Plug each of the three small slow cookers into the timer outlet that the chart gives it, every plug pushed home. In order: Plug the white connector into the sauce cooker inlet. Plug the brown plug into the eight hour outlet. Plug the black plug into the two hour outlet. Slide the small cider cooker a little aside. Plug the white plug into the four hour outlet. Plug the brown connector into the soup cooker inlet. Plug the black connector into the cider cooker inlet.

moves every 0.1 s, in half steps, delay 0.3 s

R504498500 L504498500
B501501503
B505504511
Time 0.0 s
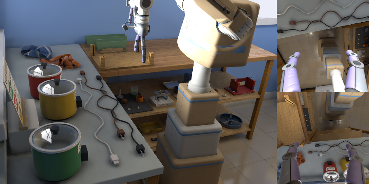C526 R500598652500600500524500403126t500426646i500574647e523519701 L510611572500600500477500597126t500575646i500426647e551527538

B510508522
R500498494 B515512532
B520517543
L502498496 B525521553
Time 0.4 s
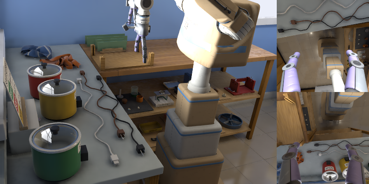C526 R498598647500600500527500404126t500426646i500574647e519519697 L510611568500600500473501596126t500575646i500426647e552527534

B528524560
B531527569
B533530576
B535532579
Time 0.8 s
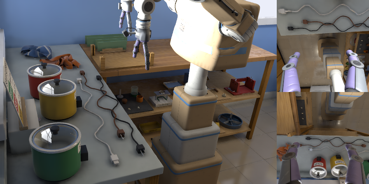C526 R489598625500600500538500408126t500426646i500574647e507519681 L511611548500600500462500592126t500575646i500426647e556527523

B537533582
B537532582
B537533582
B536533581
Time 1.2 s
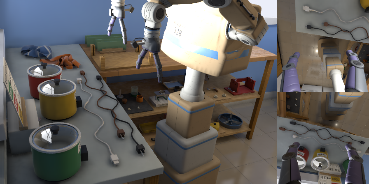C526 R481598580500600500560500420126t500426646i500574647e483519634 L522611510500600500440500580126t500575646i500426647e573527495

B534530575
B531527569
B529526565
B525522555
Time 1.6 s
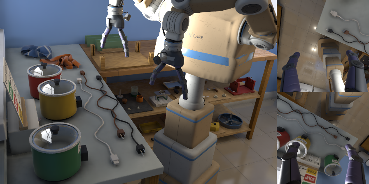C526 R484598537500600500577500436126t500426646i500574647e473519591 L539611479500600500423500564126t500575646i500426647e593527476

B522519548
B517514538
B512510526
B507506514
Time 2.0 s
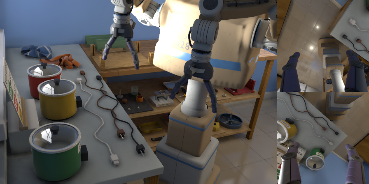C526 R491598510500600500586500449126t500426646i500574647e472519565 L555611461500600500414500552126t500575646i500426647e607527467

hold
hold
hold
hold
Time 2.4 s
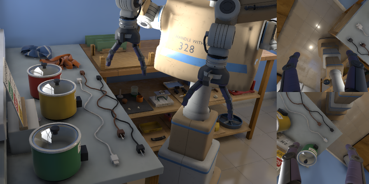C526 R496598498500600500589500454126t500426646i500574647e473519548 L563611453500600500411500546126t500575646i500426647e616527462

hold
hold
hold
hold
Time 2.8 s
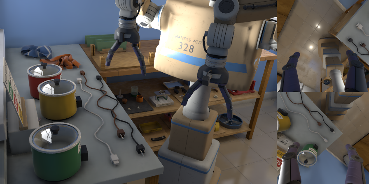C526 R496598498500600500589500454126t500426646i500574647e473519548 L562611454500600500411500546126t500575646i500426647e615527462

R498522490500496500500t500510500i500490500e504508484
R494552476500492500500t500512500i500488500e502522468
R492582464498488500500t500511500i500489500e496542452
R490604458498482502500t500508499i500490499e494558444
R490616454496470502500t500506500i500489500e500566438
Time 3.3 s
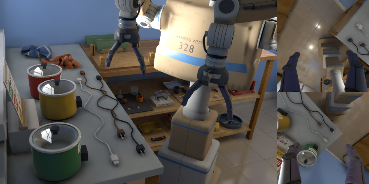C526 R495602497500600501590500456121t500431647i500568647e474521545 L562611454500600500411500546126t500575646i500426647e615527462

R490620452496458502500t500506500i500489500
R492622452494446500500t500506500i500488500
R492618452492438500500t500507500i500489500e504590448
R494614452492436500500t500507500i500489500e508594452
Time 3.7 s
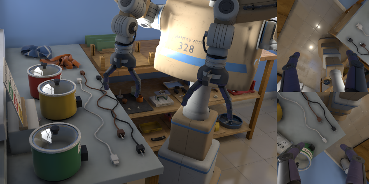C526 R493620489500600500595500468099t500441646i500556647e473530536 L562611453500600500411500546126t500575646i500426647e615527462

R494606454494438502500t500508500i500495500e512598458
R496584462494452502500t500508500i500495500
R500560472494466500500t500508500i500496500
R502526484494482500500t500508500
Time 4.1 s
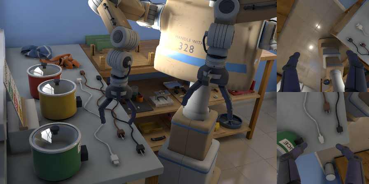C526 R491649477501600498599499514075t500450646i500542647e476552523 L562611454500600500411500546126t500575646i500426647e615527462

Rt500501500i500492499
R500498502t500511498i500478495
Rt500506499i500492499
Rt500502500i500506501
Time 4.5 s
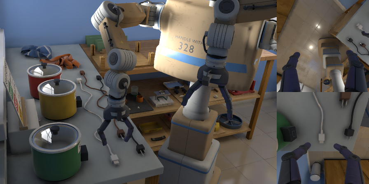C526 R491660471502600495594500535061t500460646i500538647e478559520 L562611454500600500411500546126t500575646i500426647e615527462

hold
R504494504
hold
hold
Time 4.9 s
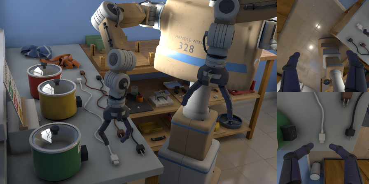C526 R490660471502600495594500535049t500465646i500531646e477559520 L562611454500600500411500546126t500575646i500426647e615527462

hold
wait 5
R498520502502500500500t500505500i500495500e502532494
R494546502e504556492
R494564502t500505500i500495500
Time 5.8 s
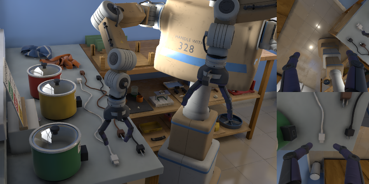C526 R491659472502600495594500535057t500463646i500537647e477559520 L562611454500600500411500546126t500575646i500426647e615527462

R496566500t500505500i500495500
R498560502t500505500i500495500
R500548502t500505500i500495500e512552496
R500528504t500505500i500495500
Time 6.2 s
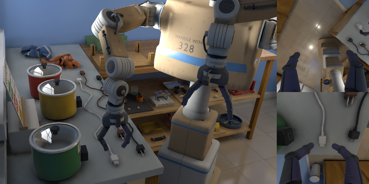C526 R490668471502600496594499535049t500468646i500533647e478567519 L562611453500600500411500546126t500575646i500426647e615527462

Rt500505500i500495500
R502498502t500505500i500495500
Rt500505500i500495500
Rt500505500i500495500
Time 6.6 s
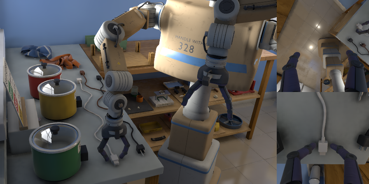C526 R489679471502600496594500535036t500474646i500527647e479576519 L562611454500600500411500546126t500575646i500426647e615527462

Rt500505500i500495500
Rt500505500i500495500
Rt500505498i500492497
Rt500516493i500475489
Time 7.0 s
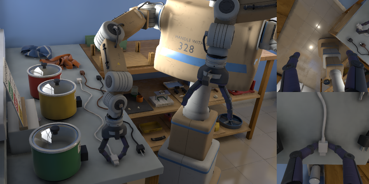C526 R489679471502600496594500535025t500480646i500521647e480576519 L562611454500600500411500546126t500575646i500426647e615527462

Rt500526486i500461478
Rt500529484i500458475
Rt500529484
Rt500528485i500458475
hold
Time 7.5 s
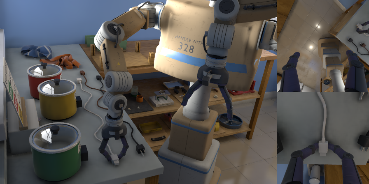C526 R489679471502600496594500535019t500483645i500519646e480576519 L562611454500600500411500546126t500575646i500426647e615527462

hold
R496488504500518500500
R492478504500536500500
R488470504500554500500
R484466502498564500500
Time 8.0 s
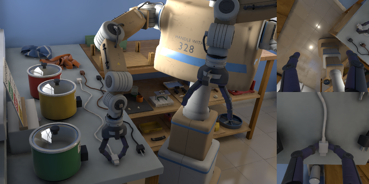C526 R489679471502600496594500534019t500483645i500519646e479576519 L562611454500600500411500546126t500575646i500426647e615527462

R482462504498572500500
R482464504500572500500
R484468504500572500500
R484470506500572502500
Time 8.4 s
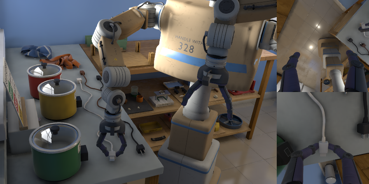C526 R486673471500600494600500493019t500483645i500519646e475575522 L562611454500600500411500546126t500575646i500426647e615527462

R486478508500574502500
R488488508498574502500
R490500506500572500500
R490508504500566498500
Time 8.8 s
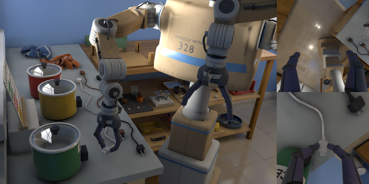C526 R482667472496600495583500444019t500483645i500519646e473574523 L562611454500600500411500546126t500575646i500426647e615527462

R492512502500556498500
R496512504500540500500
R500506504500520500500
R502500504500506500500
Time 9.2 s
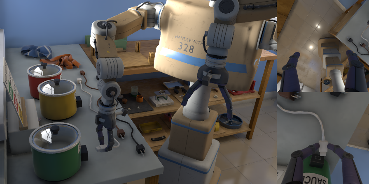C526 R479667473495600497545500411019t500483645i500519646e474578523 L562611454500600500411500546126t500575646i500426647e615527462

hold
hold
hold
hold
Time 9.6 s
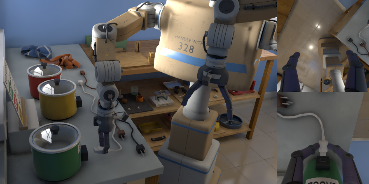C526 R479669473495600498533500406019t500483645i500519646e475579523 L562611454500600500411500546126t500575646i500426647e615527462

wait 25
R490498498502504492500
R480500492504506486500
R476500492504504486500
R482498494502502492500
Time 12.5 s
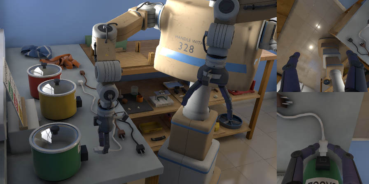C526 R478669472497600499532500405019t500484645i500519646e475579522 L562611454500600500411500546126t500575646i500426647e615527462

R486496496
R488496500
R488496502
R490496502
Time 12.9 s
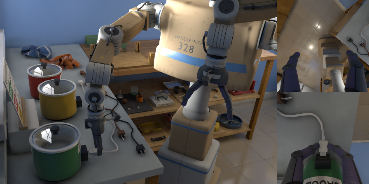C526 R474670470504600501530500405019t500484645i500519646e480580519 L562611453500600500411500546126t500575646i500426647e615527462

hold
hold
hold
hold
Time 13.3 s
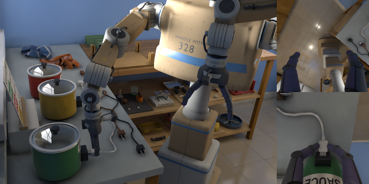C526 R472670470504600501531500405019t500483645i500519646e486581516 L562611454500600500411500546126t500575646i500426647e615527462

R514496514e464490516
R532494522498500504500e438486530
R540492522e454486524
R538492520e478488512
